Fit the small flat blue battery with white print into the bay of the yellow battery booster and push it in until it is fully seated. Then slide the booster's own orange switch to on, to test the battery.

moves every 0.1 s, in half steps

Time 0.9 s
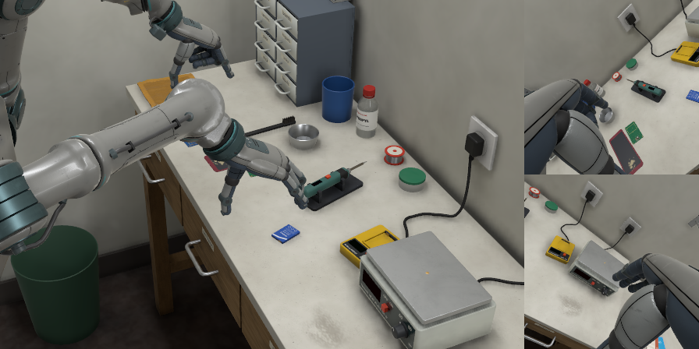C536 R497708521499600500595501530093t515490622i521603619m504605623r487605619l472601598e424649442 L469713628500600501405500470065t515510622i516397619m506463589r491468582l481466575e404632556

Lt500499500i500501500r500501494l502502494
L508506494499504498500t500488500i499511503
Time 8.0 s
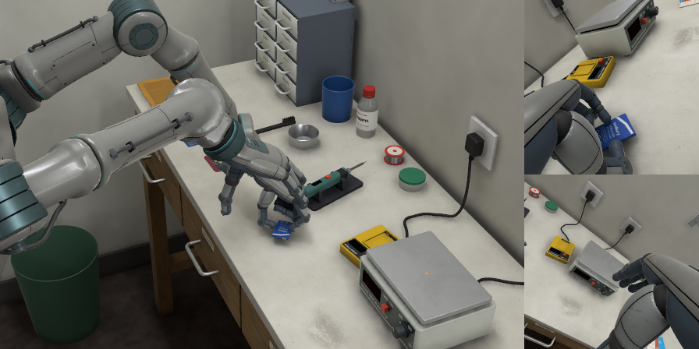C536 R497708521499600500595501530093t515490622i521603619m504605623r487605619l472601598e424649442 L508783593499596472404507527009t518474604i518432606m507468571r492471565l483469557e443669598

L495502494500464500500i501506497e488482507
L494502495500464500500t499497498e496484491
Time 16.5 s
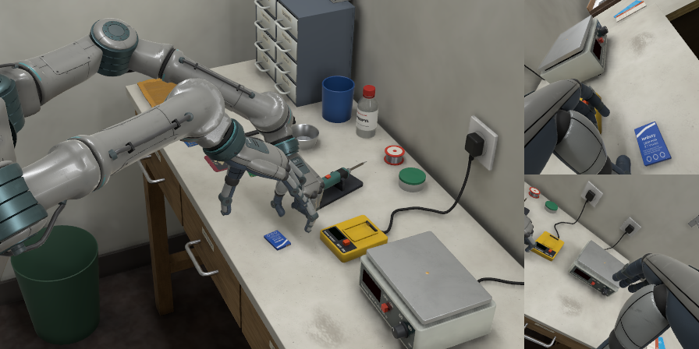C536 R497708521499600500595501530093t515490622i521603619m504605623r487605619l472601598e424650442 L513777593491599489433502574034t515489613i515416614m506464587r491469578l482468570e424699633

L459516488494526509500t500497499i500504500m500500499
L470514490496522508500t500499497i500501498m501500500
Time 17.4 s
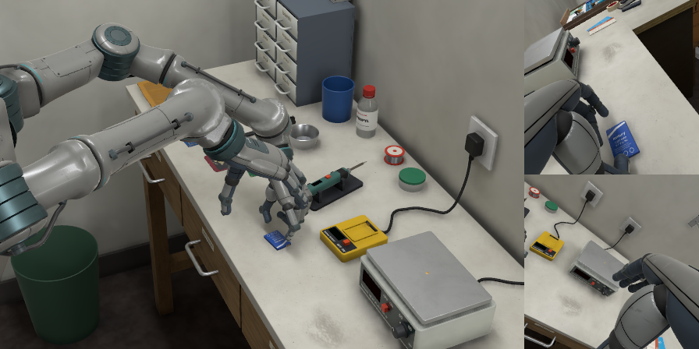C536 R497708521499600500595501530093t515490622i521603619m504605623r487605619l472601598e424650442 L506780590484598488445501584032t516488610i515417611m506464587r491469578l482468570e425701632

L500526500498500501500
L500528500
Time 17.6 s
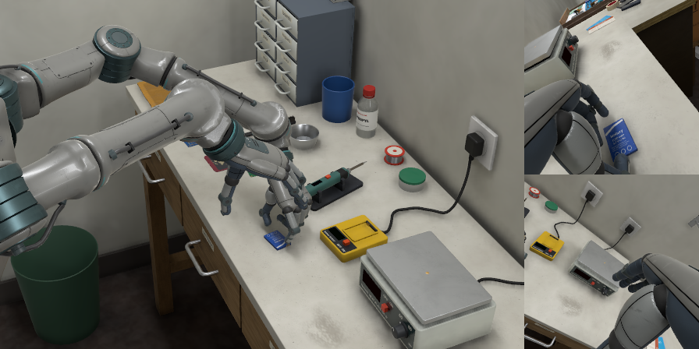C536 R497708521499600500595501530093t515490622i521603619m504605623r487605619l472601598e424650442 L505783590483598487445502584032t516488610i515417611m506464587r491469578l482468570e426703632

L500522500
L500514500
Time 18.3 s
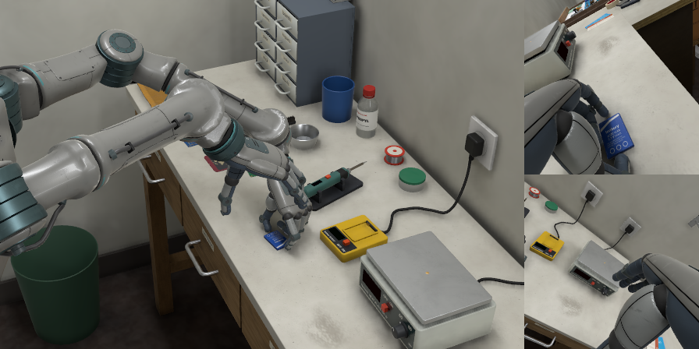C536 R497708521499600500595501530093t515490622i521603619m504605623r487605619l472601598e424650442 L506786590483598487445502584033t516488610i515417611m506464587r491469578l482468570e427704631

L500508500t500494496i501505494
L500512500
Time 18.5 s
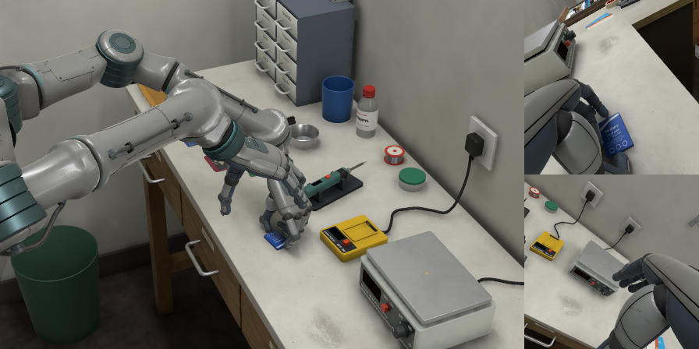C536 R497708521499600500595501530093t515490622i521603619m504605623r487605619l472601598e424650442 L505787590483598487445502584028t516485608i516420608m506464587r491469578l482468570e427704631

L500510500
Lt501495498i501504499
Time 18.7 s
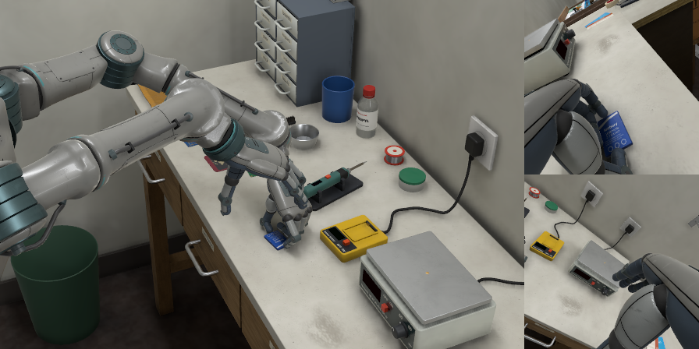C536 R497708521499600500595501530093t515490622i521603619m504605623r487605619l472601598e424650442 L506788590483598487445502584024t516481606i516422605m506464587r491469578l482468570e427704630

L500504500t500501500i501505500
Lt500498500i500503499m500500499
L500500500t499496500i500504499m500501497r500501497l501500499
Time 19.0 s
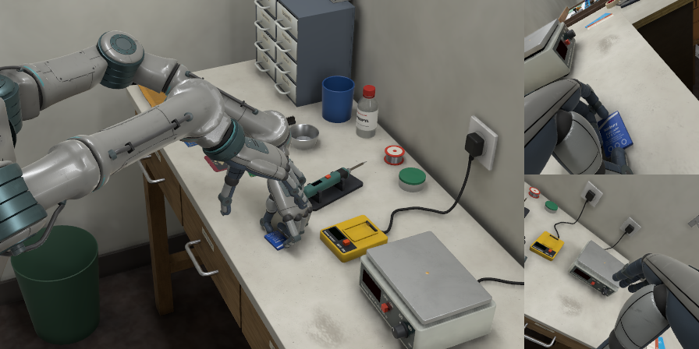C536 R497708521499600500595501530093t515490622i521603619m504605623r487605619l472601598e424650442 L506787590483598487445502584023t517482606i517424605m506464587r491469578l482468570e427705630

L500498500t500495499m500502496r501501496l501501497
L500492500t500495499i500504499m500502496l501501496e495504504
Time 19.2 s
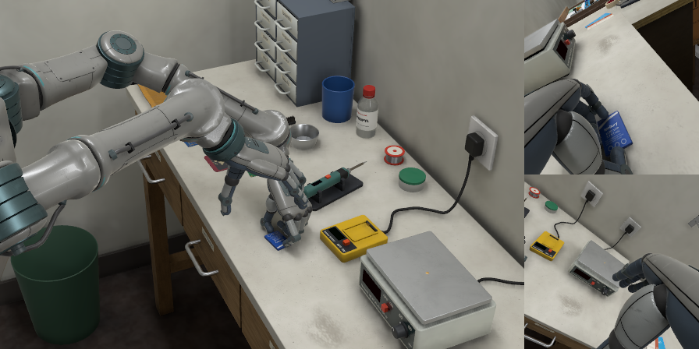C536 R497708521499600500595501530093t515490622i521603619m504605623r487605619l472601598e424650442 L506787590483598487445502584021t516480606i516424605m506465584r492470576l482468568e427704631

L500484500t501495499i501505499m500502496r500501496l501501497
L498476501t501494498i501506498m500501496r500501496l501500497
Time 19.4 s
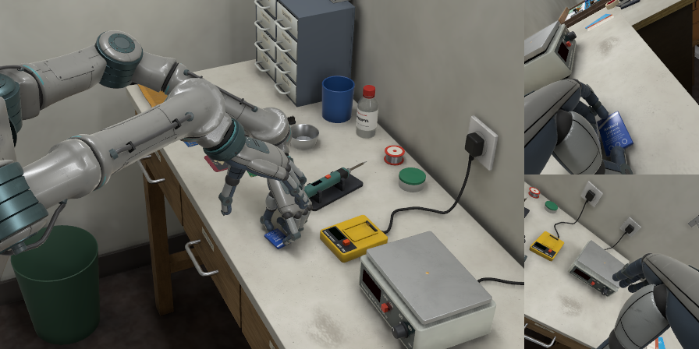C536 R497708521499600500595501530093t515490622i521603619m504605623r487605619l472601598e424649442 L506785590483598487445502584020t517480606i517424605m506466582r492470574l482469566e426705631

L500472500t500493498i501507498m500501496r500501496l501500497
L499484498i501508498m500501496r500501496l501500497
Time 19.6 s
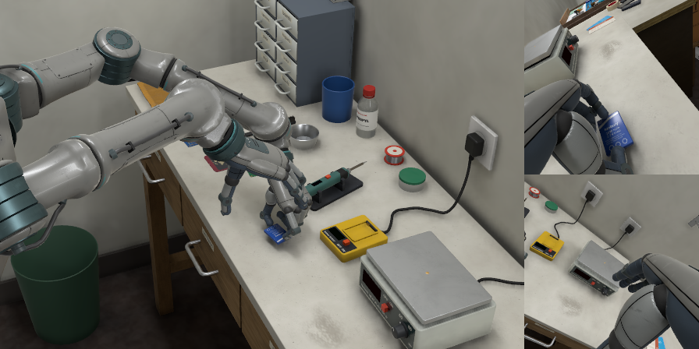C536 R497708521499600500595501530093t515490622i521603619m504605623r487605619l472601598e424649442 L506782590483598487445502584020t517480606i517424605m506467579r492471572l483469563e425703632

L500494500t500492498i501509497m500501496r500501496l501500497
Lt500491498i501510497m500501496r500500496
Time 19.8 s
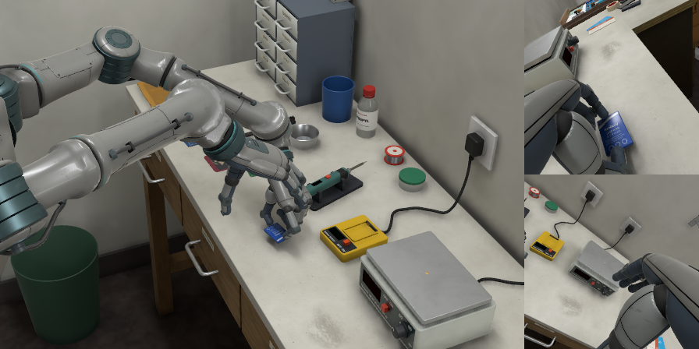C536 R497708521499600500595501530093t515490622i521603619m504605623r487605619l472601598e424649442 L506782590483598487445502584020t517480606i516424605m506467576r492471569l483469561e425703632

Lt501490497m500500497l501500498
L502500499t501489497i502511496m500500497r500500497l501500498
L507492500500494500500i502512496m501500497r500500496l501500498
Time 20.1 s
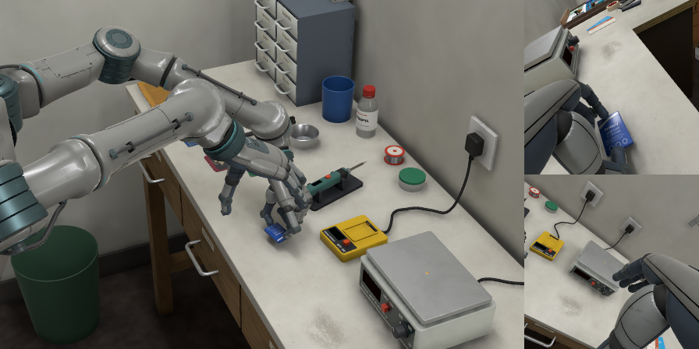C536 R497708521499600500595501530093t515490622i521603619m504605623r487605619l472601598e424649442 L506782590483598487445502584019t517480606i516424605m506467574r492471568l483469560e425703632

L513482501500488500500
L518476501500478500500m500500497r500500497l500500499
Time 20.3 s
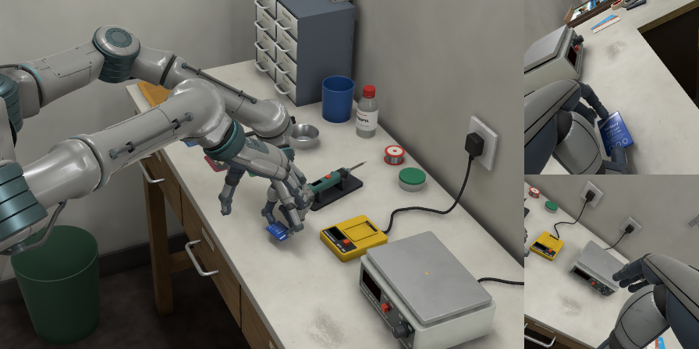C536 R497708521499600500595501530093t515490622i521603619m504605623r487605619l472601598e424649442 L507780590484598486442502581019t517480606i517424605m507467572r492471566l483469558e425702632

L523476501500468500500
L526478501498464501500
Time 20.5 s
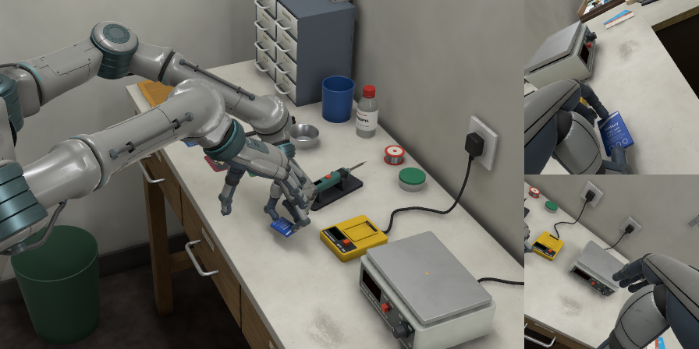C536 R497708521499600500595501530093t515490622i521603619m504605623r487605619l472601598e424649442 L510777590485598484432502573019t517480606i517424605m507467571r492471565l483469558e424700633

L527480500498466501500
L530484500498466501500
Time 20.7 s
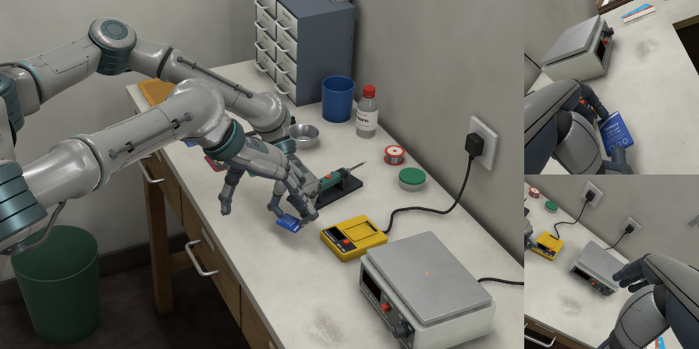C536 R497708521499600500595501530093t515490622i521603619m504605623r487605619l472601598e424649442 L513775591487597482423502564019t517480606i517424605m507467570r492471565l483469557e424698633

L533488501498466501500
L533492501500466500500
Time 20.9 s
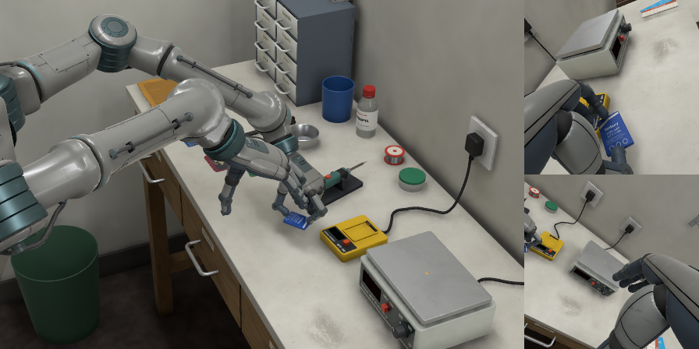C536 R497708521499600500595501530093t515490622i521603619m504605623r487605619l472601598e424649442 L516774590489597480415501553019t517480606i517424605m507467570r492471565l483469557e424697633

L533494501500466500500
L533496501500466500500
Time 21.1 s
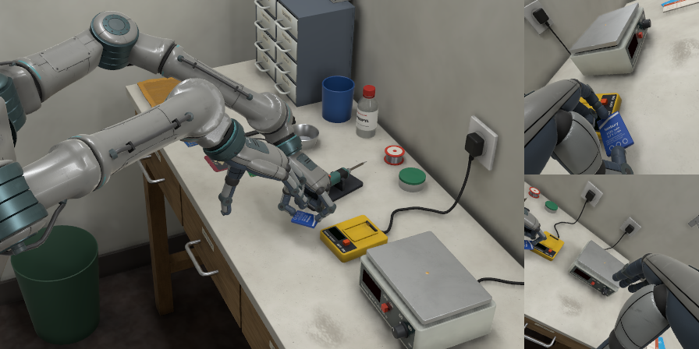C536 R497708521499600500595501530093t515490622i521603619m504605623r487605619l472601598e424649442 L520773591492597478409501541019t517480606i517424605m507467570r492471565l483469557e425694632

L534498500500464500500e517482485
L534500500498464501500e519480481
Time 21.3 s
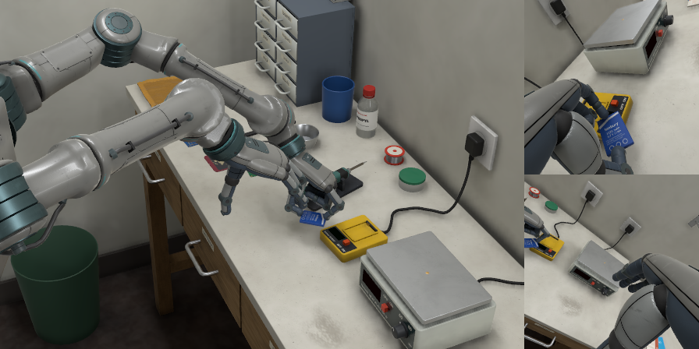C536 R497708521499600500595501530093t515490622i521603619m504605623r487605619l472601598e424649442 L524773591495597477404501528019t517480606i517424605m507467570r492471565l483469557e427692630

L533502501498466501500
L534500500500466500500
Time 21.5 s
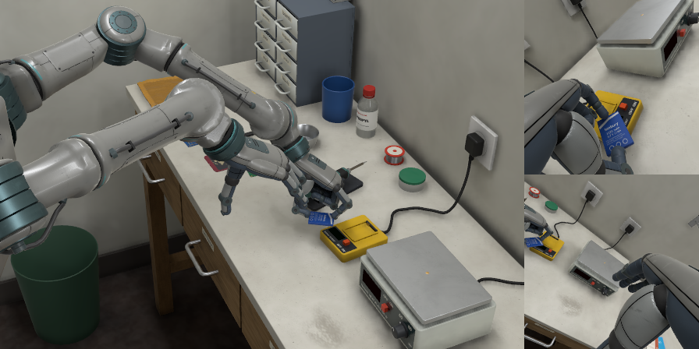C536 R497708521499600500595501530093t515490622i521603619m504605623r487605619l472601598e424649442 L528773590497597476401501516019t517480606i517424605m507467570r492471565l483469557e430690627

L534500500499466498500
L534500500499464498500
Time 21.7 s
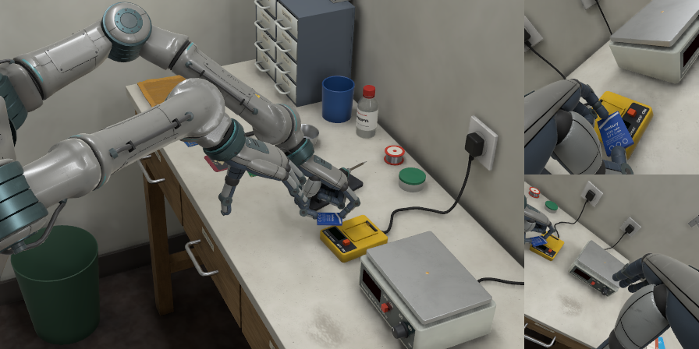C536 R497708521499600500595501530093t515490622i521603619m504605623r487605619l472601598e424649442 L532773590501597475400501503019t517480606i517424605m507467570r492471565l483469557e434686623

L533502501500466500500
L533502501500466500500
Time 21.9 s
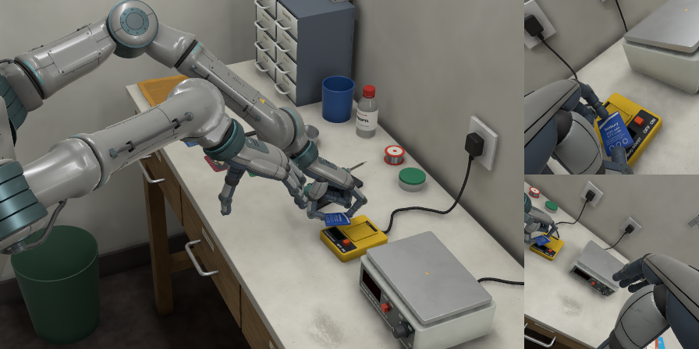C536 R497708521499600500595501530093t515490622i521603619m504605623r487605619l472601598e424649442 L536773590504597475401501490019t517480606i517424605m507467570r492471565l483469557e438681616

L533506501498464501500t499489496r499500498l501500499
L534506502498464501500
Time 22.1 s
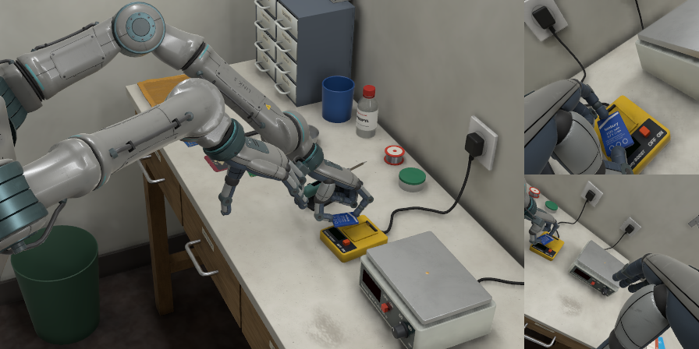C536 R497708521499600500595501530093t515490622i521603619m504605623r487605619l472601598e424649442 L539774591507597475403501476019t517480606i517424605m507467570r492471565l483469557e442678607

L533510501500466500500
L526512498500470497500
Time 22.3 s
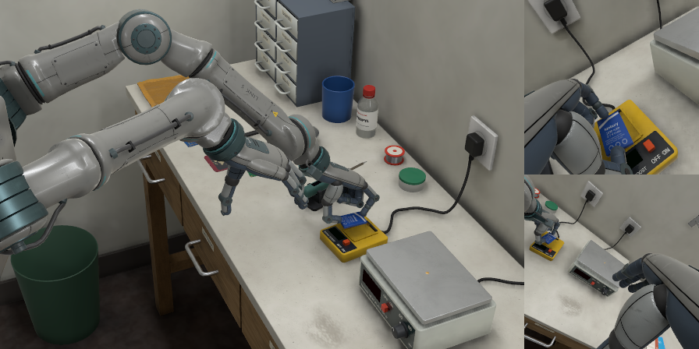C536 R497708521499600500595501530093t515490622i521603619m504605623r487605619l472601598e424649442 L543775591510596476407501464019t516480606i517424605m507467570r492472564l483469556e446677598

L519512499499478498500
L514512499500486500500
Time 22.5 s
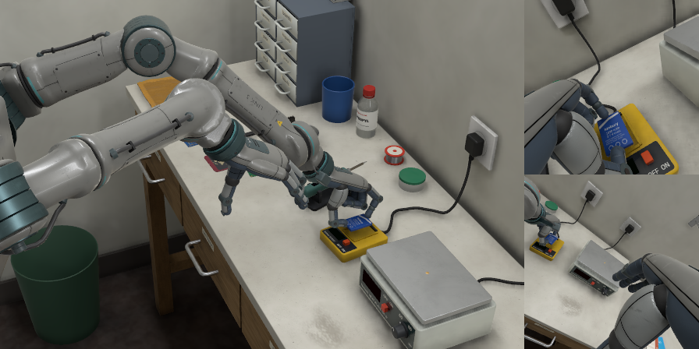C536 R497708520499600500595501530093t515490622i521603619m504605623r487605619l472601598e424649442 L546776590513596476410501456019t516480606i517424605m507467570r492472564l483469556e448678592

L508514501501492502500
L506508501
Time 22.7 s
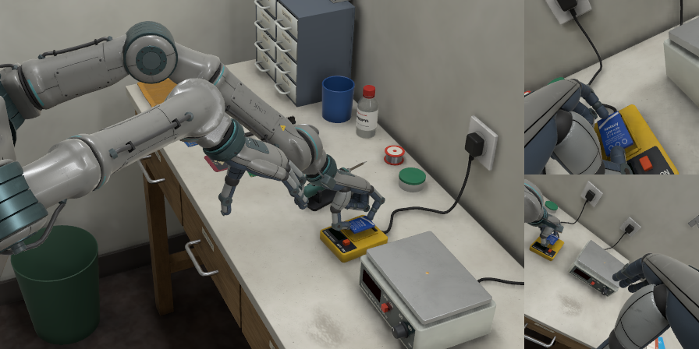C536 R497708521499600500595501530093t515490622i521603619m504605623r487605619l472601598e424649442 L547777590513596477412501453019t516480606i517424605m507467570r492472564l483469556e449680590

hold
hold
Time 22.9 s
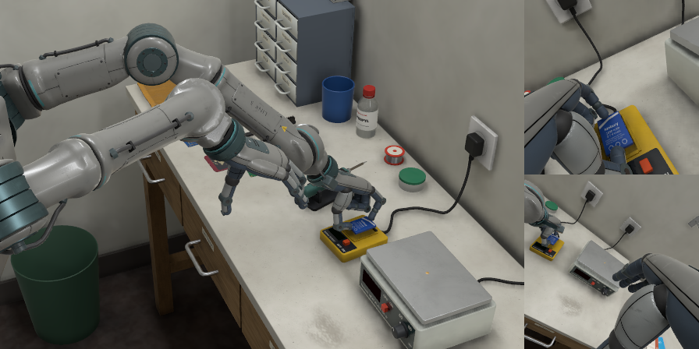C536 R497708521499600500595501530093t515490622i521603619m504605623r487605619l472601598e424649442 L547777591513596477412501453019t516480606i517424605m507467570r492472564l483469556e449680590

hold
L497508500500500497500
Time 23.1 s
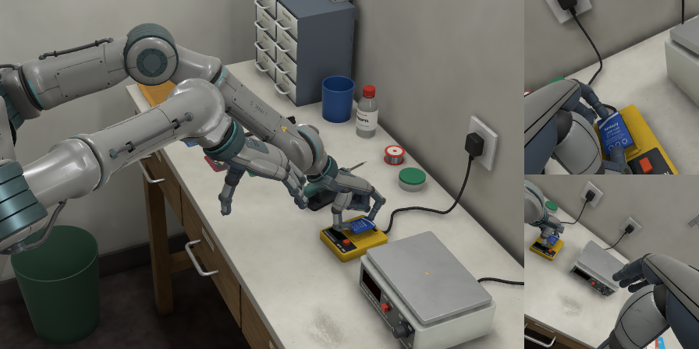C536 R497708521499600500595501530093t515490622i521603619m504605623r487605619l472601598e424649442 L547778591514596477412501453019t516480606i517424605m507467570r492472564l483469556e449680590

L497516502501498494500
L498514501
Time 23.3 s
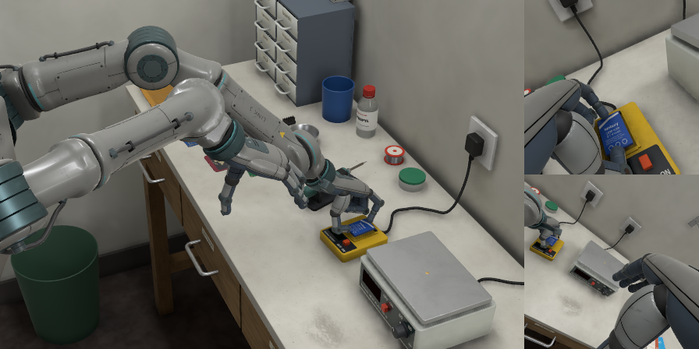C536 R497708521499600500595501530093t515490622i521603619m504605623r487605619l472601598e424649442 L546780591516596477412503452019t516480606i517424605m507467570r492472564l483469556e450680587

L500508500
L500506500
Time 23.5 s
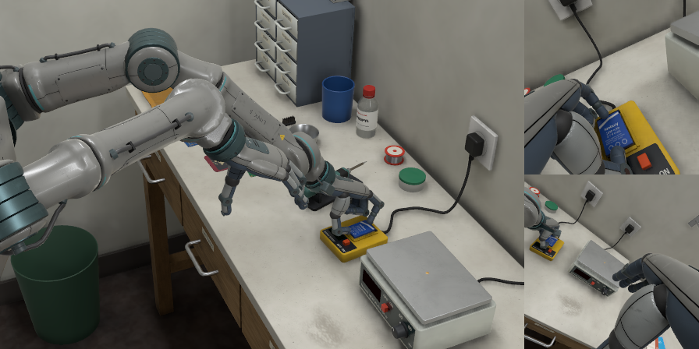C536 R497708521499600500595501530093t515490622i521603619m504605623r487605619l472601598e424649442 L547780591516596477412503452019t516480606i517424605m507467570r492472564l483469556e450681586

L500506500
hold
